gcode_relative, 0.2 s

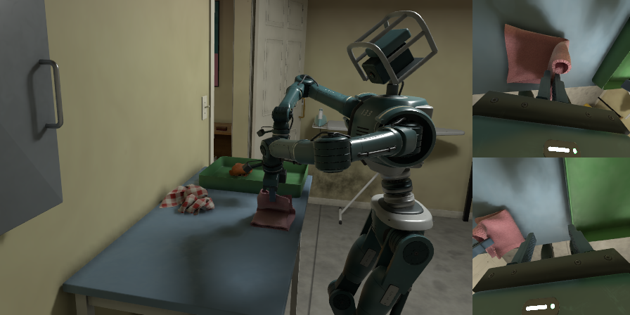R 393 -113 134, 1 10 -99, -20 -97 -10, 65. L 417 90 88, -6 -37 -93, -15 -91 38, 6. Base. Camera 459 1408 561, 6 -97 -25, -100 -7 2

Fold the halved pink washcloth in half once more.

T1 G91 G1 X-0.3 Y31.5 Z-5.0 A1.0 B-0.3 C1.3 S64.6
T2 G91 G1 X2.7 Y15.9 Z-15.3 A-3.5 B0.5 C0.0 S4.9
